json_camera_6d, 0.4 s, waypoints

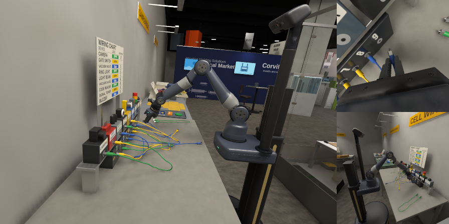R -163 69 1255, -50 72 48, 55 -18 82, 12. Base. Camera 474, 9 -96 -26
{"arm": {"position": [-0.163, 0.069, 1.255], "rotation": [-0.676, -0.670, 0.307, 0.546, -0.176, 0.819], "gripper": 0.012}, "base": [0.000, 0.000, 0.000]}

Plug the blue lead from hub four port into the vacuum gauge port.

{"arm": {"position": [-0.139, 0.023, 1.134], "rotation": [-0.824, -0.565, -0.038, 0.128, -0.251, 0.960], "gripper": 0.000}, "base": [0.000, 0.000, 0.000]}
